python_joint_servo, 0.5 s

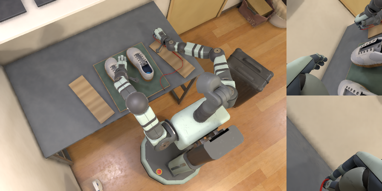R joints 74 37 82 74 -2 37 -86, 727 -204 809, 57 0 -82, 82 0 57, 0, tips 13 33 104, 14 41 105, 5 37 56, -9 35 49. L joints 158 10 0 119 -17 1 -31, 523 151 969, 16 -8 -98, -86 49 -18, 81, tips 13 31 89, 17 -110 90, 4 -111 91, -10 -111 88. Torso joints 640. Base. Camera -35 455 2260, 26 -23 -94, -52 -85 6
right.servo_j([1.298, 0.650, 1.440, 1.296, -0.041, 0.646, -1.494])
right.gripper.move(0.000)
right.move_thumb(0.013, 0.033, 0.104)
right.move_index(0.014, 0.041, 0.105)
right.move_middle(0.005, 0.037, 0.056)
right.move_ring(-0.009, 0.035, 0.049)
left.servo_j([2.749, 0.178, -0.001, 2.069, -0.292, 0.022, -0.548])
left.gripper.move(0.081)
left.move_thumb(0.013, 0.031, 0.089)
left.move_index(0.017, -0.110, 0.090)
left.move_middle(0.004, -0.111, 0.091)
left.move_ring(-0.010, -0.111, 0.088)
torso.move(0.640)
base.move(0.000, 0.000, 0.000)

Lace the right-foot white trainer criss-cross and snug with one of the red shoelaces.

right.servo_j([1.274, 0.470, 1.421, 0.973, -0.054, 0.509, -1.462])
right.move_thumb(0.013, 0.039, 0.102)
right.move_index(0.015, 0.035, 0.103)
left.servo_j([2.751, 0.178, -0.001, 2.071, -0.292, 0.022, -0.548])
left.move_middle(0.003, -0.111, 0.091)
